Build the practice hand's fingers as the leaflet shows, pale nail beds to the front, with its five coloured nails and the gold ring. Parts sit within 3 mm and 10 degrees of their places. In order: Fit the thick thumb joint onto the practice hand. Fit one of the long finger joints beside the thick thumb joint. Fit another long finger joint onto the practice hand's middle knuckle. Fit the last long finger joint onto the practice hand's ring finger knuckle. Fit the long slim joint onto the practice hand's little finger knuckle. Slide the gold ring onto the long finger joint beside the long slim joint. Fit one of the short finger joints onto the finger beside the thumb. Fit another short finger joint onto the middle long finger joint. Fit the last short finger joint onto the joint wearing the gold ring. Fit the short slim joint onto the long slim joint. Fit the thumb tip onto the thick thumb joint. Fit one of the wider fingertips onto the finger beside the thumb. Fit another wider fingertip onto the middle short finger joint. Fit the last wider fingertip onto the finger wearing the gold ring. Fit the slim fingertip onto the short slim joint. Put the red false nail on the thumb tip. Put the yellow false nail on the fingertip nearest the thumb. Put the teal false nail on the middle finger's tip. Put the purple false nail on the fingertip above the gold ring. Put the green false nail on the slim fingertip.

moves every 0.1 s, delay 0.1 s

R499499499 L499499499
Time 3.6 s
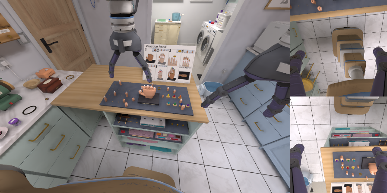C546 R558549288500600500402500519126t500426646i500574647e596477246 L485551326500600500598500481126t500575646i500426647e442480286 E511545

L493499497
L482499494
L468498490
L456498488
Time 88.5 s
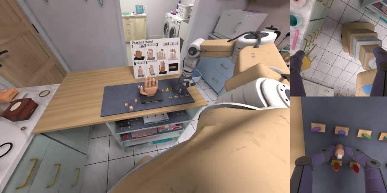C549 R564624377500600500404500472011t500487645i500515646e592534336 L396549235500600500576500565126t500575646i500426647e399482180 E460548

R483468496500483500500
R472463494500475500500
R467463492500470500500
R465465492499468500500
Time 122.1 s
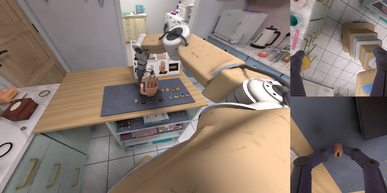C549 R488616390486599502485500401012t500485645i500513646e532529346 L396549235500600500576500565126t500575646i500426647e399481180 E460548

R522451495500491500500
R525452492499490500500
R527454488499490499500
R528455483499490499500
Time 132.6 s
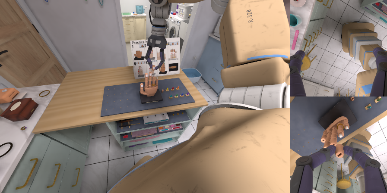C549 R511572368493599488583499444011t500488646i500515646e555497337 L396549235500600500576500565126t500575646i500426647e399481180 E460548

R502514499501510500500
R501504498501504500500
hold
hold
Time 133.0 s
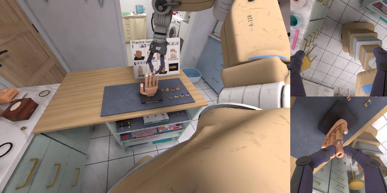C549 R512576368492599489577500437011t500488646i500515646e558500338 L396549235500600500576500565126t500575646i500426647e399481180 E460548

R500499499500499500500
R501501499500497500500
R501504499500495500500
R501505499500495500500
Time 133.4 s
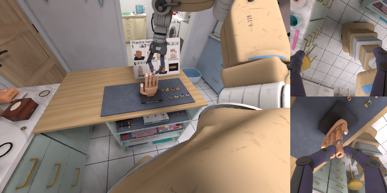C549 R512577368492599489580500439011t500488646i500515646e558500339 L396549235500600500576500565126t500575646i500426647e399481180 E460548

R501505499
R501504499
R500504499
R500504499
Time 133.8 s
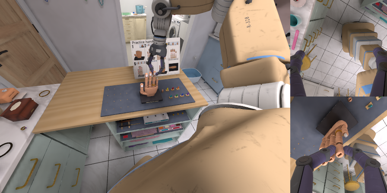C549 R512579368492599489581500442011t500488646i500515646e558502339 L396549235500600500576500565126t500575646i500426647e399481180 E460548

R500504498
R501503498
hold
hold
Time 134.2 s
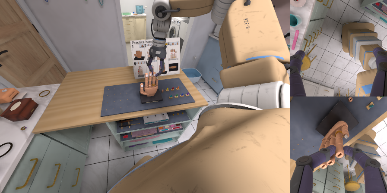C549 R512581368492599489581500441011t500488646i500515646e558502340 L396549235500600500576500565126t500575646i500426647e399481181 E460548

hold
R500499499t500507498i500488496
Rt500501500i500499500
Rt500498500i500502500
Rt500496500i500504500
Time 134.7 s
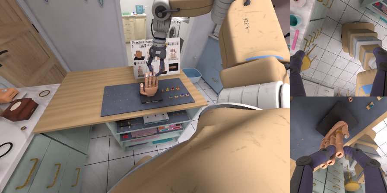C549 R512580368492599489581500442013t500487646i500516647e558502340 L396549235500600500576500565126t500575646i500426647e399481181 E460548

Rt500490499i500508499
Rt500488500i500510500
Rt500492500i500506500
Ri500502500
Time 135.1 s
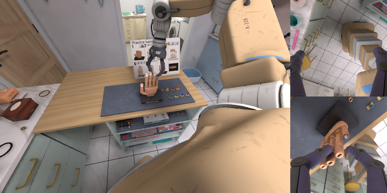C549 R512581368492599489581500441032t500476646i500525646e558502340 L396549235500600500576500565126t500575646i500426647e399481180 E460548

R501494498500501500500
R501485498500503500500
R501479499500509500500
R501480499501519500500
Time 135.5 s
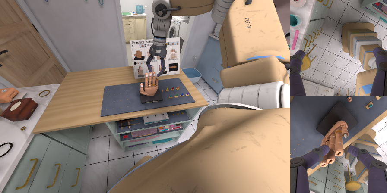C549 R512577368492599489579500439035t500474646i500525646e558501339 L396549235500600500576500565126t500575646i500426647e399481180 E460548

R502483500501528499500e505493495
R504485500501532499500e505491494
R505486501500532499500e505493495
R507488502500531499500e505495496
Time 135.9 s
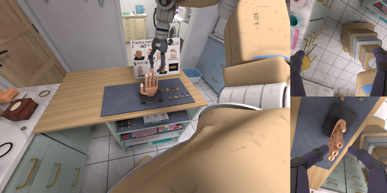C549 R513571369489599494549500413035t500474646i500525646e562498336 L396549235500600500576500565126t500575646i500426647e399481181 E460548

R508491503500531499500e504495496
R510495503500532499500e505498497
R510497504500532499500
R510500504500532498500
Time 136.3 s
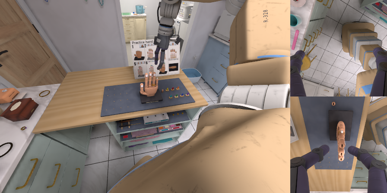C549 R517568371489599499506499400035t500474646i500525646e565497335 L396549235500600500576500565126t500575646i500426647e399481181 E460548

R509503504500532498500
R508505503500531499500
R508506503500532499500e502501501
R508507502500531499500e500499500
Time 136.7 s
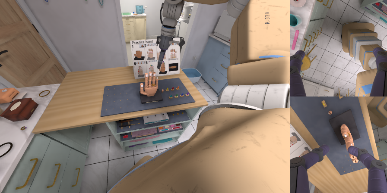C549 R520570373491600503461499408035t500474646i500525646e568499336 L396549235500600500576500565126t500575646i500426647e399481181 E460548

R507506502500532499500
R506507501500531499500
R505507502499532499500
R505508502499532499500
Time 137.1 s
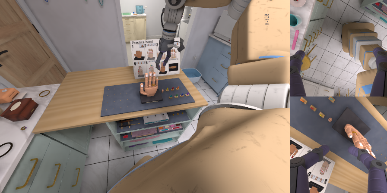C549 R523573375495600506425500434035t500474646i500525646e568501337 L396549235500600500576500565126t500575646i500426647e399482181 E460548

R505508502499532499500
R505508501499532500500e497504503
R505508501499532500500e496500501
R504508500500531500500e495499501
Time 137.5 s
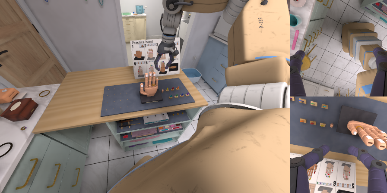C549 R525577376498600505403499476035t500474646i500525646e567502338 L396549235500600500576500565126t500575646i500426647e399481180 E460548

R504508501500531500500
R504509501499532500500
R504509501499532500500
R504509501499532500500
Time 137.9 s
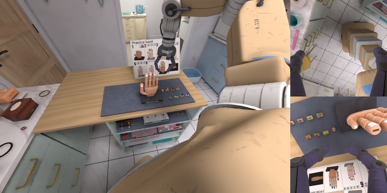C549 R527582377501600504402500521035t500474646i500525646e566505340 L396549235500600500576500565126t500575646i500426647e399482181 E460548

R504509501499532501500
R504509500500531501500
R503510500500531501500
R503510500500532501500
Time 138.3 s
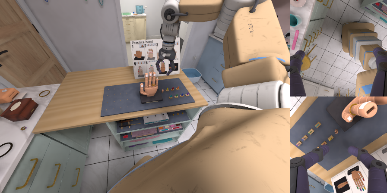C549 R528586378502600503422500562035t500474646i500525646e566509341 L396549235500600500576500565126t500575646i500426647e399482180 E460548

R503511500499532501500e498506503
R504511500499532501500
R503511501500531501500
R503512500500531501500
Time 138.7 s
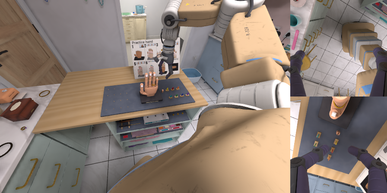C549 R529591378501600500458500591035t500474646i500525646e567512343 L396549235500600500576500565126t500575646i500426647e399482180 E460548

R504515500500530501500
R504520500500527501500
R504529501501520501500
R504540501
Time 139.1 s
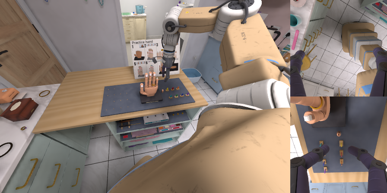C549 R531599379500600500497500600035t500474646i500525646e569518344 L396549235500600500576500565126t500575646i500426647e399482180 E460548

R504544501500503500500
R503538500
R501526499
R500510498
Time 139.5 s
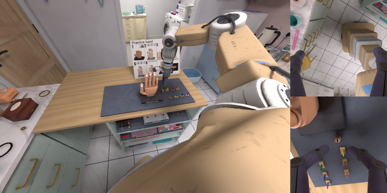C549 R532616380501600499502501600035t500474646i500525646e568526346 L396549235500600500576500565126t500575646i500426647e399481180 E460548

hold
hold
hold
hold
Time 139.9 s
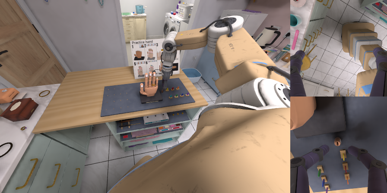C549 R532618380500600500502500600035t500474646i500525646e568527346 L396549235500600500576500565126t500575646i500426647e399482180 E460548

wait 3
R499505497t500505500i500495500e500507501
R498512496e499512502
R498515496t500505500e498513503
R498513497t500505500i500495500
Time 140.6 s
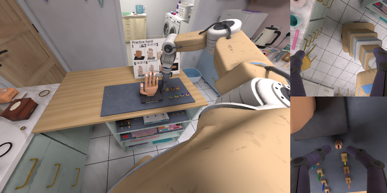C549 R531622379500600500502500600025t500479646i500521646e568530347 L396549235500600500576500565126t500575646i500426647e399481180 E460548

R500510498t500505500
R501506498t500505500i500495500
Rt500505500i500495500
Rt500505500i500495500
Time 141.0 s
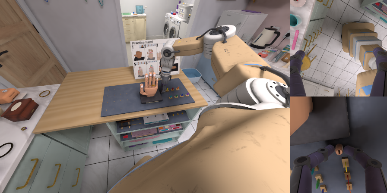C549 R531627379500600500502500600014t500485646i500516647e568533347 L396550235500600500576500565126t500575646i500426647e398482180 E460548

R500498499t500505500i500495500
Rt500503498i500495498
R500494499t500507496i500488495
R500487499t500512494i500481491
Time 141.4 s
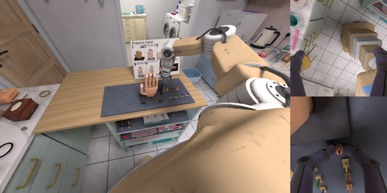C549 R531626379500600500502500600010t500487646i500514647e568533347 L396550235500600500576500565126t500575646i500426647e398482180 E460548

R500477498
R499468498t500513495i500481492
R498457497i500482492e501477496
R497450497500499500500t500512495
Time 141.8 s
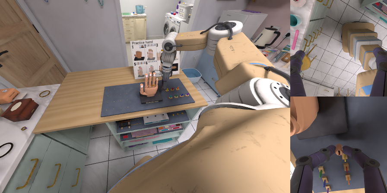C549 R531613379499600500502500600009t500488646i500514646e570526346 L396550235500600500576500565126t500575646i500426647e399482180 E460548

R497455496500489499500
R497465496500477499500e493480497
R497475497500470499500e492481497
R497479497500468500500e493480496
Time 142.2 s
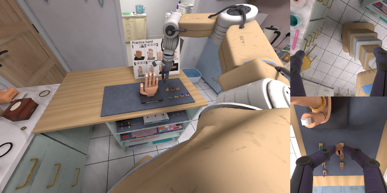C549 R529598378500600501475499597009t500488646i500514646e569517344 L396549235500600500576500565126t500575646i500426647e399482181 E460548

R498482496499468500500e493483496
R498483496499468500500
R498483497500468500500
R497483497500468500500
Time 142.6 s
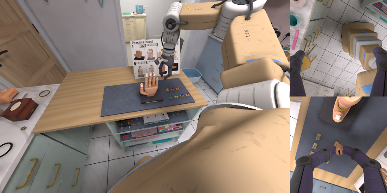C549 R528591377499600500434499576009t500488646i500514646e568511342 L396549235500600500576500565126t500575646i500426647e399482180 E460548

R497484496500468499500
R497485496500468499500
R497485496500468500500e493488496
R497485496500468500500
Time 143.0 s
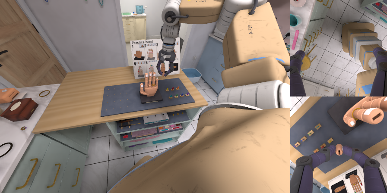C549 R527585376500600500407500538009t500488646i500514646e567507341 L396549235500600500576500565126t500575646i500426647e399481180 E460548

R497485496500468500500
R496486496500468500500
R496486495499468500500
R495486495500468500500
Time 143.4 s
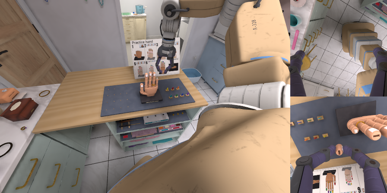C549 R526580375500600500400500493009t500488646i500514646e565503339 L396549235500600500576500565126t500575646i500426647e399481181 E460548

R495486495500468500500
R495487494500468500500e491487494
R494486494500468500500
R493487493500468500500
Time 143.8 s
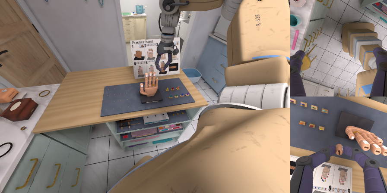C549 R523575373500600500414500449009t500488646i500514646e563498336 L396549235500600500576500565126t500575646i500426647e399481181 E460548

R492489492500468500500
R491492491500468500500
R490498491500468500500
R490505492500468500500
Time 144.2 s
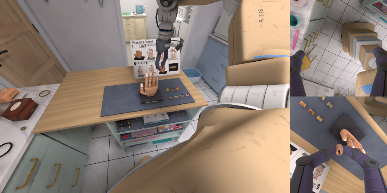C549 R519572370500600500447500415009t500488646i500514646e561495335 L396549235500600500576500565126t500575646i500426647e399481181 E460548

R493511494500468500500
R496514495500469500500
R498516496500471501500
R499516497500476501500
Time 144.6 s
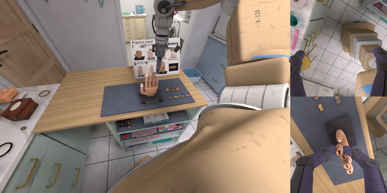C549 R517578369500600500489500401009t500488646i500514646e560497336 L396549235500600500576500565126t500575646i500426647e399481181 E460548

R500510498500486500500
hold
hold
hold
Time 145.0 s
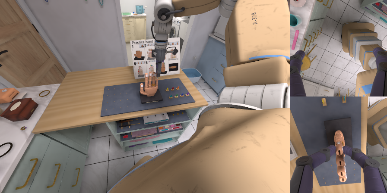C549 R517581368500600500501500400009t500488646i500514646e560498337 L396549235500600500576500565126t500575646i500426647e399481181 E460548

hold
hold
R501499499
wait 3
R501500499
R501502499
R501504499
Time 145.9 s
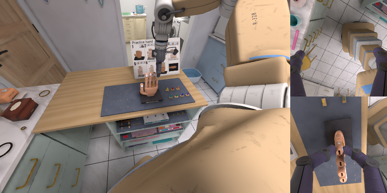C549 R517582369500600500501500400009t500488646i500514646e560498337 L396549235500600500576500565126t500575646i500426647e399481181 E460548

R501504499
R501504499
R500504498
R500505498e500507505
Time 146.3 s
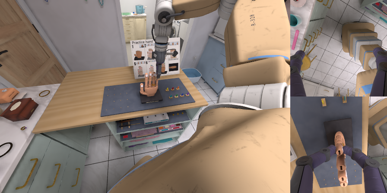C549 R517584369500600500501500400009t500488646i500514646e560500338 L396549235500600500576500565126t500575646i500426647e399481181 E460548

R500504498e500508505
R501504499e500507504
hold
hold
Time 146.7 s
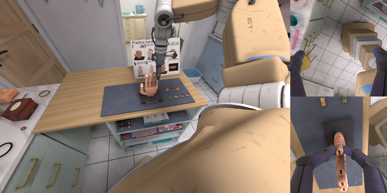C549 R517586369500600500501500400009t500488646i500514646e561502339 L396549235500600500576500565126t500575646i500426647e399482180 E460548

hold
Rt500506498i500491497
Rt500499500i500501500
Rt500498500i500502500
Rt500496500i500504500
Rt500493500i500505500
hold
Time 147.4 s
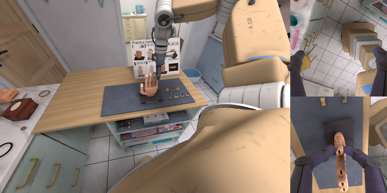C549 R517586369500600500501500400016t500484646i500517646e561502339 L396549235500600500576500565126t500575646i500426647e399482181 E460548

Ri500502500
Rt500499500
R501494499
R502489500
